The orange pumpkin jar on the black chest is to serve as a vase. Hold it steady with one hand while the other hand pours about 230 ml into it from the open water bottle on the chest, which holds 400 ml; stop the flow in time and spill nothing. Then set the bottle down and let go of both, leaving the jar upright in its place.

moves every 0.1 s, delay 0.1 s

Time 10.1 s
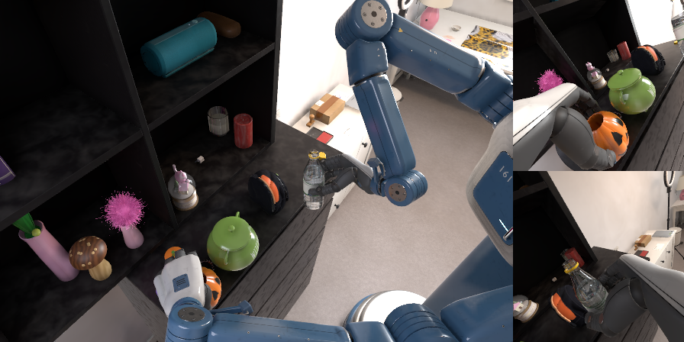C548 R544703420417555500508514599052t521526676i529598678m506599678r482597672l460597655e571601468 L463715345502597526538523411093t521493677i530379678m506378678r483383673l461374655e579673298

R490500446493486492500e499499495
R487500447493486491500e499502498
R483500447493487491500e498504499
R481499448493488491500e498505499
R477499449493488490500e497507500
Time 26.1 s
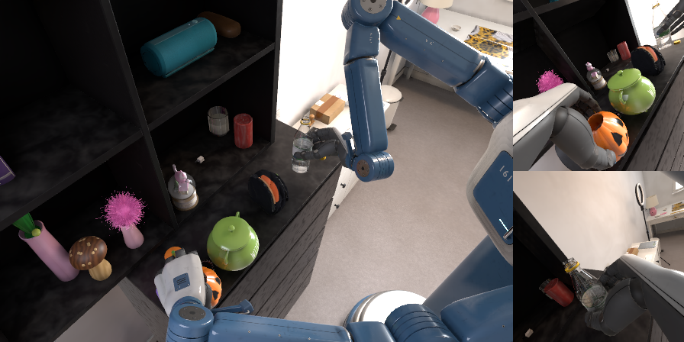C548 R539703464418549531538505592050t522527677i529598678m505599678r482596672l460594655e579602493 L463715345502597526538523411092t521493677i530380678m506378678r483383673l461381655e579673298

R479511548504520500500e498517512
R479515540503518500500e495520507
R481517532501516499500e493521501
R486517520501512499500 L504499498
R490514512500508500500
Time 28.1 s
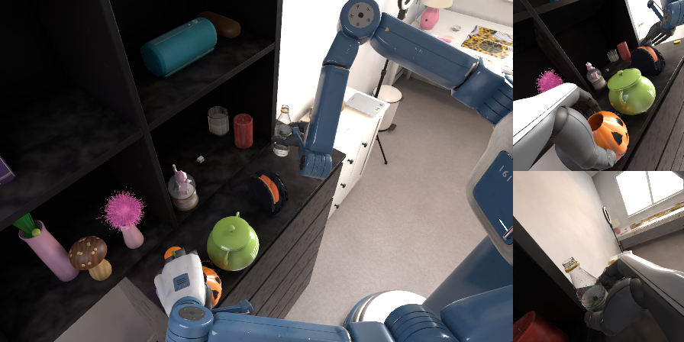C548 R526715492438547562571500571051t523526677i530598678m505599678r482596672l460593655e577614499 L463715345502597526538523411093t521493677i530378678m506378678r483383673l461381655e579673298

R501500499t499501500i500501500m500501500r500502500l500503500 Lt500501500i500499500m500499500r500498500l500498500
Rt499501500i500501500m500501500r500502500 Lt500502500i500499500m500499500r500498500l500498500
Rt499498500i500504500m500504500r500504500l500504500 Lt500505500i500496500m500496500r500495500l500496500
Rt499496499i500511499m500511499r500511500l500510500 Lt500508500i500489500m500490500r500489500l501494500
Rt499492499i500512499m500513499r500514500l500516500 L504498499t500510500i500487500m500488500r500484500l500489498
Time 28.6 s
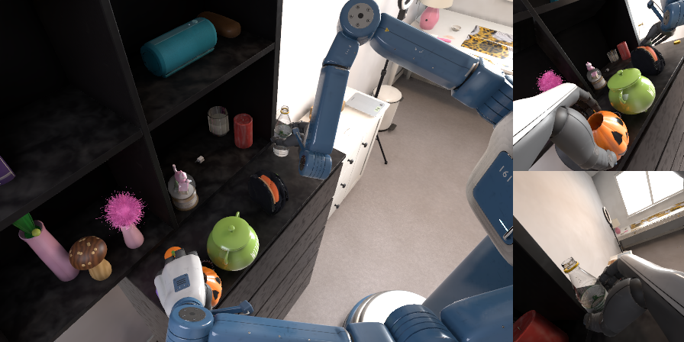C548 R526715491438547562571500571058t522523677i530601678m505602679r482599672l460597655e577614499 L463715345502597526538523411099t522496677i530376678m506375678r482380673l461378655e579673298

Rt499490500i500512500m500512500r500514500l501519500 Lt500508500i500490500m500490500r500484500l500489496
Rt500491500i500510500m500510500r500512500l501518500 Lt500504500l499490496
Rt500492500i500510500m500509500r500512500l501514499 Lt500500499r500496500
Rt500491500i500510500m500510500r500511500l501506500 Lt500499500
Rt500494500i500508500r500508500l501502500
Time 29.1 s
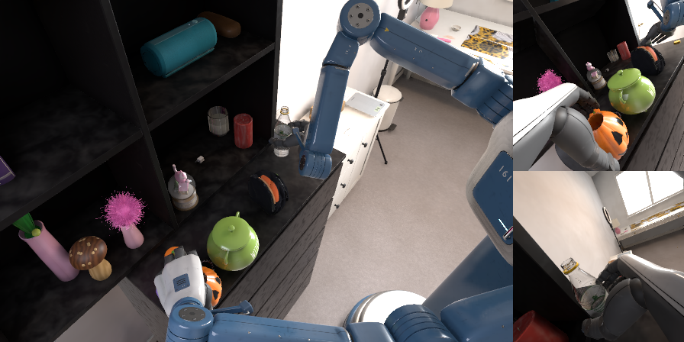C548 R526715492438547562571500571088t521510676i530619678m505620678r482620672l461624655e577614499 L463715345502597526538523411122t521506677i530362678m505362678r482361673l461363651e579673298

Rt500498500l500503499
Rt500501500l499504499
hold
hold
L504498499
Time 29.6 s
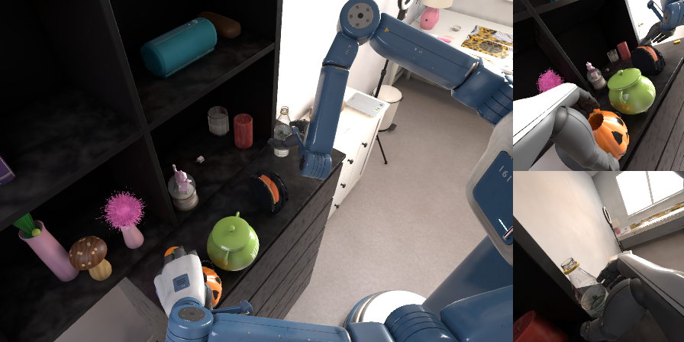C548 R526715492438547562571500571100t521506677i530627678m505627678r482628672l461629654e577614499 L463715345502597526538523411122t521505677i530362678m505362678r482361673l460361650e579673298

R502498498
L504497499
hold
R505498496 L505495499
R511496490 L506489497
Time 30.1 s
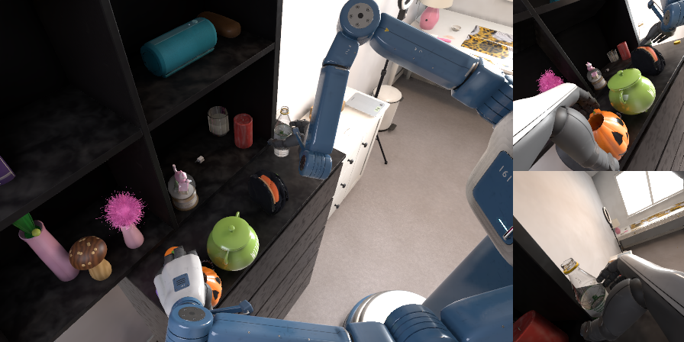C548 R526715491438547562571500571100t521506677i530627678m505627678r482628672l461630654e577614499 L463715345502597526538523411122t521505677i530362678m505362678r482361673l460361650e579673298

R518493484 L507481496
R522491479 L507473494
R524490477 L508469494
R526487476 L507465494
R526483476 L506464495
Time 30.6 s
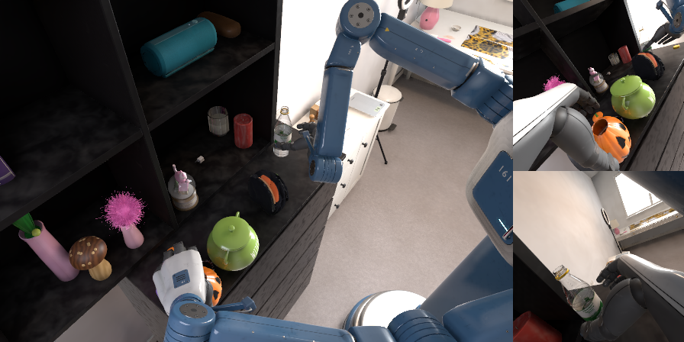C548 R534712484437547562571500571100t521506677i530627678m505627678r482628672l461630654e576613497 L464706343502597526538523411122t521505677i530362678m505362678r482361673l460361650e580672294

R526476476e498486484 L506462496
R524474478e499480479 L506465497
R520476482e500480480 L505471498
R514484487e499487485 L504482498
R507492494 L503491499
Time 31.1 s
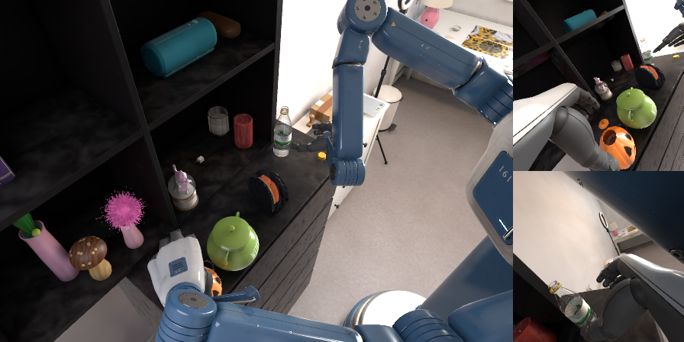C548 R545702473437547562570500571100t521506677i530627678m505627678r482628672l461630654e576605490 L466689342502597526538523411122t521505677i530362678m505362678r482361673l460361650e579665292

hold
L502500501
R501499500
hold
hold
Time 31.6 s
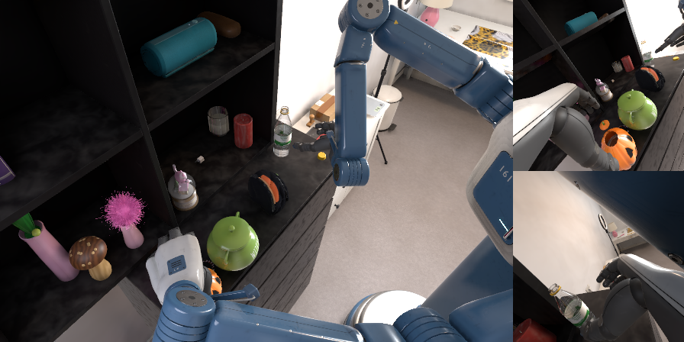C548 R546700471438547562571500571100t521506677i530627678m505627678r482628672l461630654e576603489 L466687342502597526538523411122t521505677i530362678m505362678r482361673l460361650e579663293

hold
R503498498
R503498498
R502498498
hold
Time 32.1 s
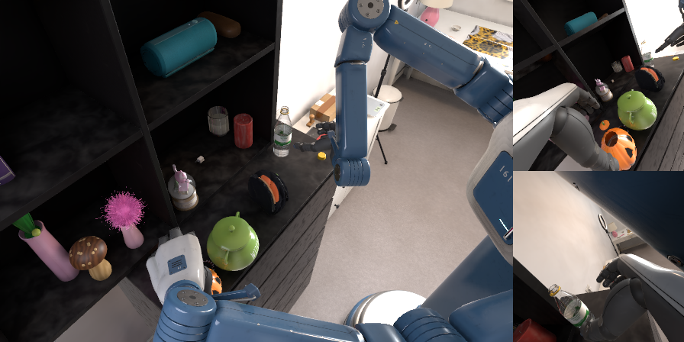C548 R547700471438547562571500571100t521506677i530627678m505627678r482628672l461630654e576603488 L466687341502597526538523411122t521505677i530362678m505362678r482361673l460361650e579664293

hold
hold
hold
hold
hold
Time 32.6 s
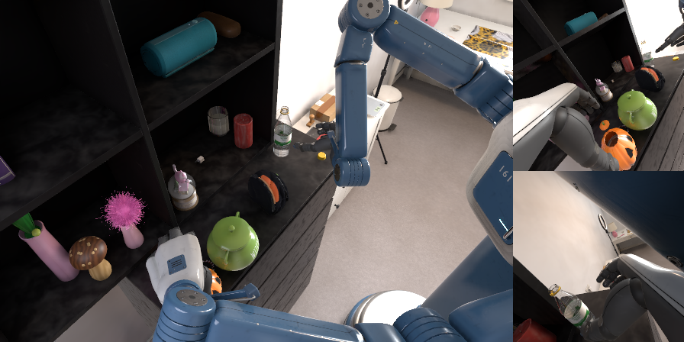C548 R547700471438547562571500571100t521506677i530627678m505627678r482628672l461630654e576603488 L466687342502597526538523411122t521505677i530362678m505362678r482361673l460361650e579664293

hold
hold
hold
hold
hold
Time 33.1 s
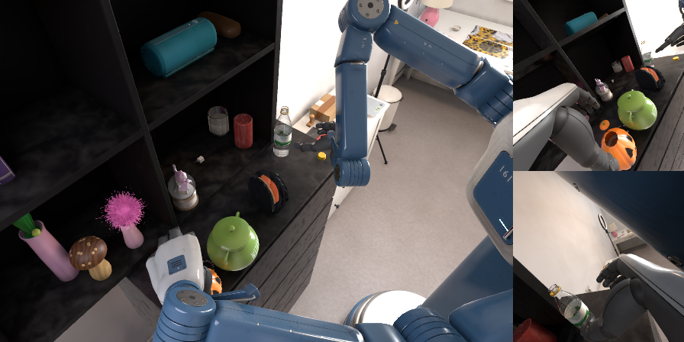C548 R547700471438547562571500571100t521506677i530627678m505627678r482628672l461630654e576603488 L466687341502597526538523411122t521505677i530362678m505362678r482361673l460361650e579664293

hold
hold
hold
hold
hold
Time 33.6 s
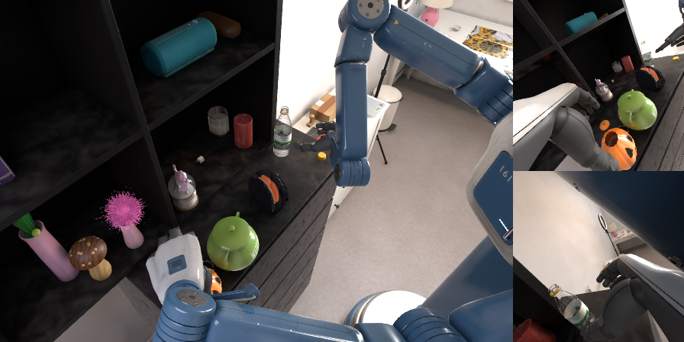C548 R547700471438547562571500571100t521506677i530627678m505627678r482628672l461630654e576603488 L466687342502597526538523411122t521505677i530362678m505362678r482361673l460361650e579664293

done
